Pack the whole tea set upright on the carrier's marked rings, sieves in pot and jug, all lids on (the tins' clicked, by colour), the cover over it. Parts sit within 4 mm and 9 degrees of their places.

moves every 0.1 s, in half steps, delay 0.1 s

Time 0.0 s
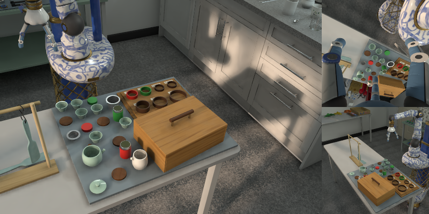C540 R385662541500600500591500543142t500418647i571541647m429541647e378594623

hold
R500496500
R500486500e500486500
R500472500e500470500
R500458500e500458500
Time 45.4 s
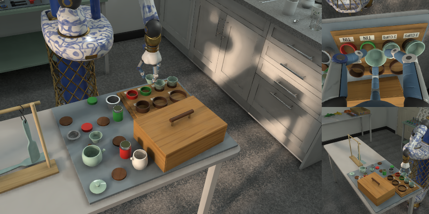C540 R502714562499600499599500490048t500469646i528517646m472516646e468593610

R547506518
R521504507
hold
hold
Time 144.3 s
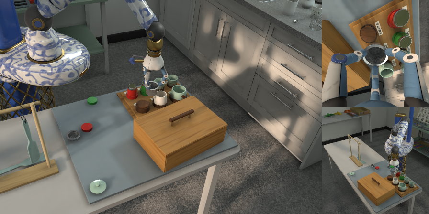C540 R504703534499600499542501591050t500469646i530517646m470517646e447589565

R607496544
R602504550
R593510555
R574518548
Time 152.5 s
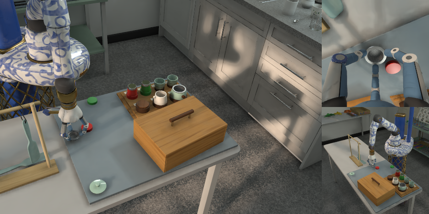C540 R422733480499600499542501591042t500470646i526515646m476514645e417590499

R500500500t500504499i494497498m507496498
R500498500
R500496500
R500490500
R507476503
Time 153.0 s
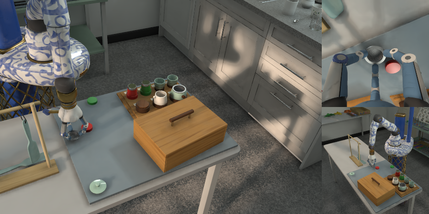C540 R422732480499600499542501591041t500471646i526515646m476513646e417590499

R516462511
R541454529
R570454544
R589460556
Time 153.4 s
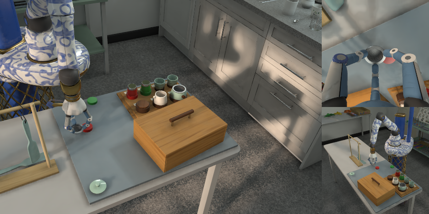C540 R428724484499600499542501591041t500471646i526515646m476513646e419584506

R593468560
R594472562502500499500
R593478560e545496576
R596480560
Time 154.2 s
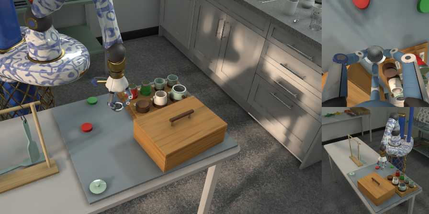C540 R468713509499600499542501591041t500471646i526515646m476513646e437581539

R596488560
R595490559e530526549
R598490559e530530549
R596490560e531534542
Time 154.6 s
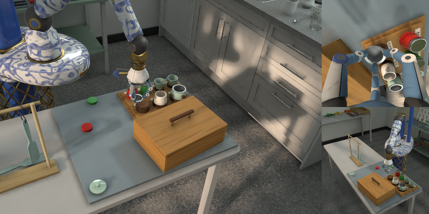C540 R489711521499600499542501591041t500471646i526515646m476513646e444585550

R595492559e530538538
R586498552
R573502546
R547502530
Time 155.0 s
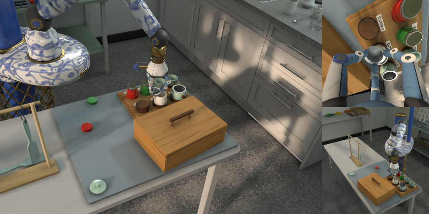C540 R510710535499600499542501591041t500471646i526515646m476513646e452595560

R522504512
R507502503
hold
hold
hold
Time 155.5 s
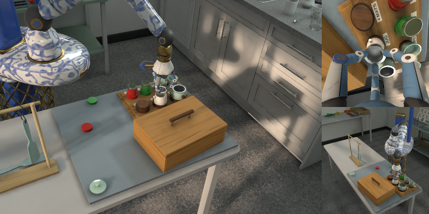C540 R513711536500600499542501591041t500471646i526515646m476513646e453597560

R500500500
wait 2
R501506502
R501514502
R501524502
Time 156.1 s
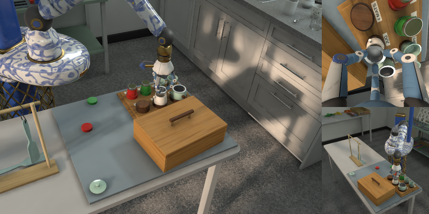C540 R513711536500600499542501591041t500471646i526515646m476513646e453597560

R500530500
R500524500
R500510500
hold
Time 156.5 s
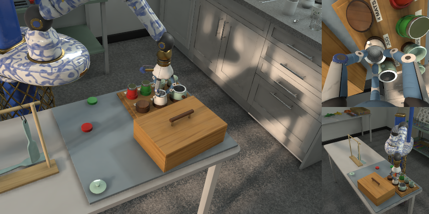C540 R513717537500600499542501591041t500471646i526515646m476513646e455600560

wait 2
R500502500t500503499i495497498m505498498
Rt500497501i500501500m499501500
Rt500491501i507504501m492505501
Rt500489501i509506501m489507501
Rt500489501i509505501m490506501
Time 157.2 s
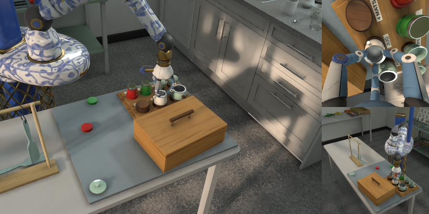C540 R513717537500600499542501591044t500469646i527515646m475514646e455600560

Rt500492500i504503500
R499498498t500498500m498501500
R500494500t500501500
R500482500
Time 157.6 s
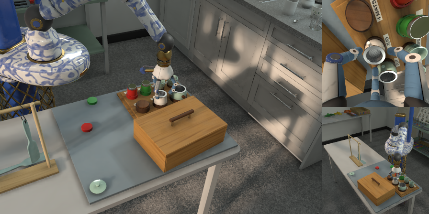C540 R513717537500600499542501591065t500458646i535520647m465520647e455601560

R500470500
R500464500
R500464500
R500476500
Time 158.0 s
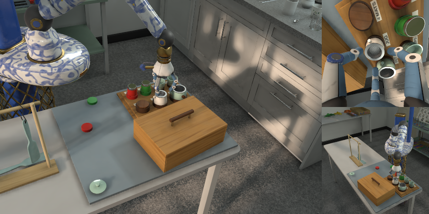C540 R513712537500600499542500591064t500460647i535520647m465520647e453597560

hold
hold
hold
R492486484t500505500i495497500m505497500
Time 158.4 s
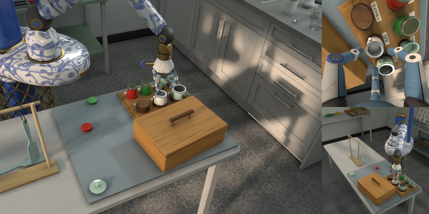C540 R513709537500600499542501591064t500460647i535520647m465520647e452596560

R482474464t500511500i491494500m510494500e488480488
R469474435t500512500i490494500m511494500e484476474
R458484413t500512500i490494500m511494500e484478458
R454490399t500502499i497498499m504498499e486482447
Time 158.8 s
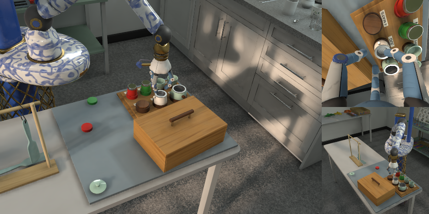C540 R508705527500600499542500591042t500471647i526515647m475515647e450592557

R450496397t500506498i492495497m508495497e487488445
R450502397t500503500i497498500m502498500e489494444
R450506397t500502500i498499500m503498500e490500442
R452506396t500504499i495497498m506497498e492504441
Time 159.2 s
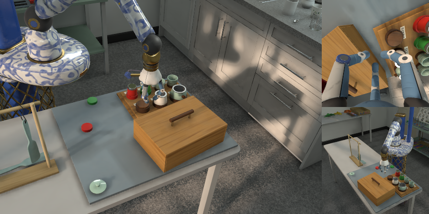C540 R498704505500600500542500591029t500477646i520511646m481511646e447590546

R451508398t500499500i501500500m500501500e492508441
R451512398t500502499i497499499m502499499
R452514396t500499501i502501502m496502502
R452514396i500500501m501499500
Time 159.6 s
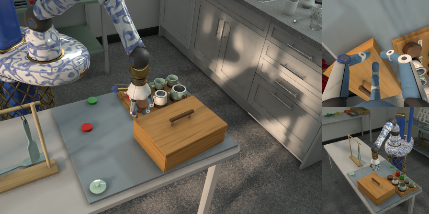C540 R488706483500600500542500591025t500478645i518510645m483510645e445591533

R451514398t500503499i496498498m505497498
R451516398t500500501i501500501m498501501e488528439
R451520398e488534439
R451522398e486540436
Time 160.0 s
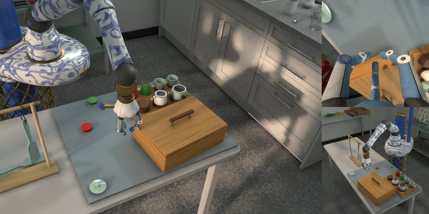C540 R476711459500600500542500591026t500478646i518510646m482510646e442598515

R450524397
R451526398
R452528400
R452534400
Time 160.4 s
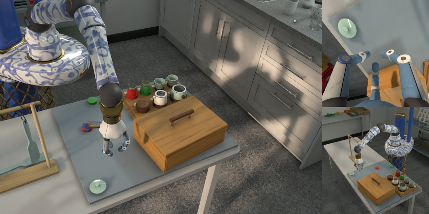C540 R467715441500600500542500591028t500478647i519511647m481511647e439606504

R456540405
R462546420
R469548435
R483536461
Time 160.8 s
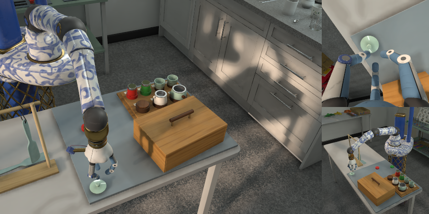C540 R458724422500600501542500591028t500478647i519511647m481511647e432621490

R492524484
hold
hold
R503500501
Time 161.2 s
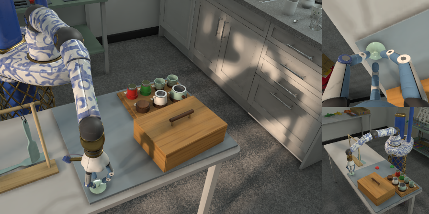C540 R456729419500600500542500591028t500478647i519511647m481511647e429629486

hold
hold
hold
R501516502
R501532502
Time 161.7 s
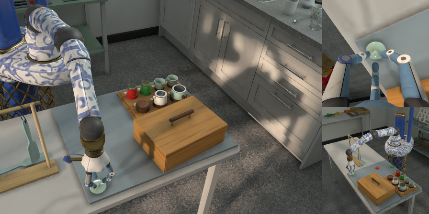C540 R457729419500600500542500591028t500478647i519511647m481511647e429629487

R501528502
R500514500
R500504500
hold
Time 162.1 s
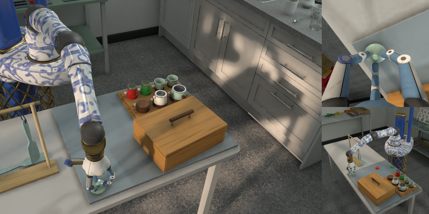C540 R457734419500600500542500591028t500478647i519511647m481511647e429633486

hold
hold
Rt500506500i495498500m505497500
hold
Rt500506500i495497500m505497500
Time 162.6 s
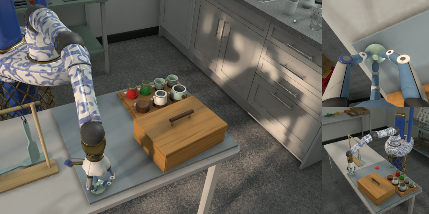C540 R457734419500600500542500591021t500482647i517510647m484509647e429633486

Rt500506500i495497500m505497500
Rt500505500i495497500m505497500
Rt500500499i495497500m505497500
Ri499499499m505497499
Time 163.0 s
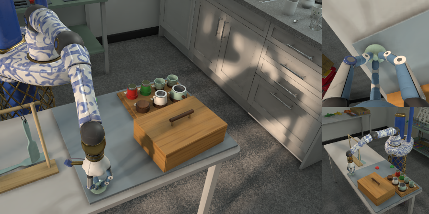C540 R457734419500600500542500591013t500485648i513508648m488507647e429633486

Rt500505498i496498498m503498498
Rt500509497i492496496m506497496
Rt500512496i488493494m510495494
R501490502t500509496i489493494
R502468503t500509496i489492494m510494494
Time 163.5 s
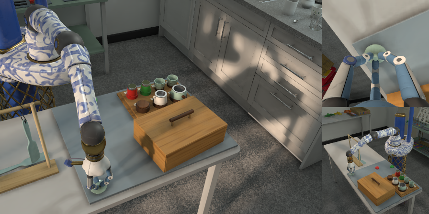C540 R457734419500600500542500591011t500486647i513508647m489506647e429633486

R511444517t500507497i491494495m508495496e515448521
R522428540
R537428564t500508496i490493494m509494495
R547438579t500509496i489492494m510493494
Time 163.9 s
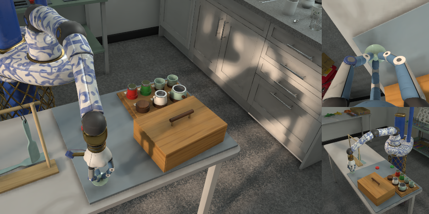C540 R460722424500600499542500591011t500487647i512508647m490506647e434617493

R552452588t500510496i488492493m511493494
R556460595
R557466596e530452568
R557470596t500510495
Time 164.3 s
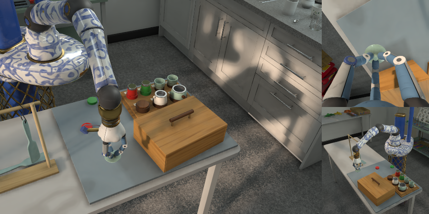C540 R470713440500600499542501591010t500487647i512508647m490506647e438606503

R557474596t500509496i489493494m509494495
R555476597t500508496i491493495m508494495
R555480597t500507496m507494495
R558484598e521482565
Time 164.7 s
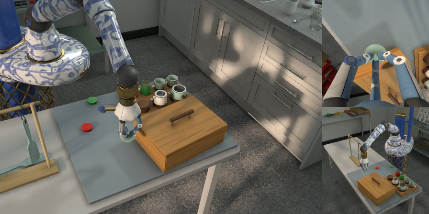C540 R482707461500600499542501591010t500487647i512508647m490506647e443598517

R558486598m507495496e521488565
R558488598e519490561
R557488596e516492556
R558490598e516498556
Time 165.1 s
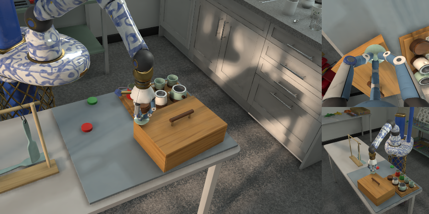C540 R494704481500600499542501591010t500486647i513507647m490506646e447595531

R557494599e515502554
R557494599e516506553
R558496598e517510551
R560498597e517516551
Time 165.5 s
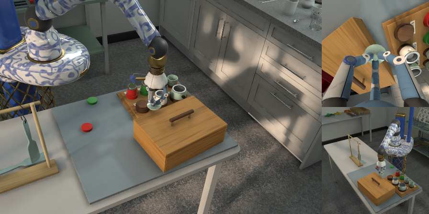C540 R506702502500600499542501591011t500486647i513507647m490506646e450595543

R557502596
R558504598
R558508598
R556512595
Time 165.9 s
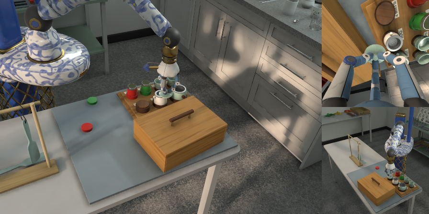C540 R519703523500600499542501591010t500486647i513507647m490506646e454599553

R556518595
R554526591
R544534574e523556533
R527538544
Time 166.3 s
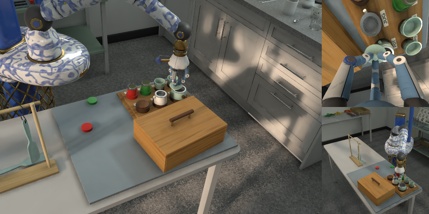C540 R531707543500600499542501591010t500486647i513507647m490506646e459609561

R513530520t500509497i489493494m509494495
R503514505t500508497i490493495m508494496
Ri491493495m507495496
hold
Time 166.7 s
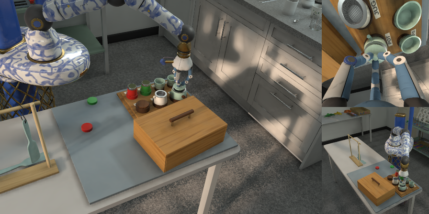C540 R535713550500600499542501591010t500486647i512507647m490506646e462616564

hold
hold
R500504500500500504500
R501512502500500507500
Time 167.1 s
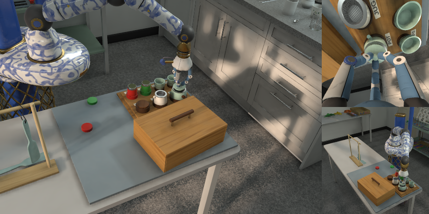C540 R535713550500600500542500591010t500486647i512507647m490506647e461615564

R501518502
R500518500499500503500
hold
R500504500
